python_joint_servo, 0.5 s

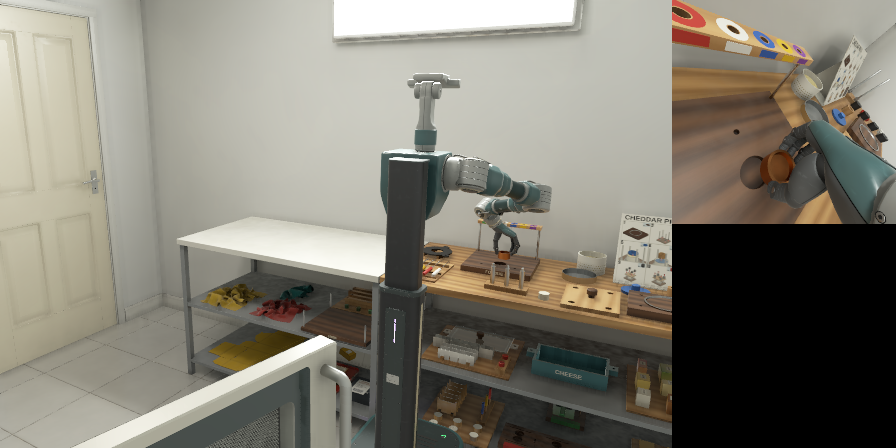R joints 70 33 -94 83 -140 89 -63, 608 -188 888, -1 0 -100, 52 -85 0, 45, tips 15 16 124, 21 76 125, 4 76 125, -12 69 122, -28 71 109. Torso joints 785. Base. Camera -1620 -611 1523, 84 48 -23, 50 -87 1
arm.servo_j([1.218, 0.578, -1.640, 1.443, -2.436, 1.549, -1.108])
arm.gripper.move(0.045)
arm.move_thumb(0.015, 0.016, 0.124)
arm.move_index(0.021, 0.076, 0.125)
arm.move_middle(0.004, 0.076, 0.125)
arm.move_ring(-0.012, 0.069, 0.122)
arm.move_little(-0.028, 0.071, 0.109)
torso.move(0.785)
base.move(0.000, 0.000, 0.000)

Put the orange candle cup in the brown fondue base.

arm.servo_j([1.195, 0.495, -1.647, 1.330, -2.447, 1.521, -1.097])
arm.gripper.move(0.030)
arm.move_thumb(0.016, 0.032, 0.121)
arm.move_index(0.020, 0.065, 0.123)
arm.move_middle(0.004, 0.068, 0.123)
